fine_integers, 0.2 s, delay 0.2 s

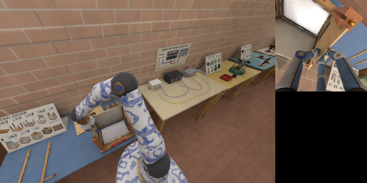R 461 256 972, 25 0 -97, -1 100 0, 0, tips 0 -10 145, 4 4 145, -5 4 145. Base. Camera 15 112 1617, 66 -35 -67, -47 -88 0
46082,25572,97182,-71,28842,22,0,0,-968,14547,440,388,14542,-533,390,14508,0,0,0

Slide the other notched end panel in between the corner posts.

46040,25600,95704,-190,28835,57,1632,0,482,13697,-1260,-662,13142,1217,-662,13158,0,-7,0
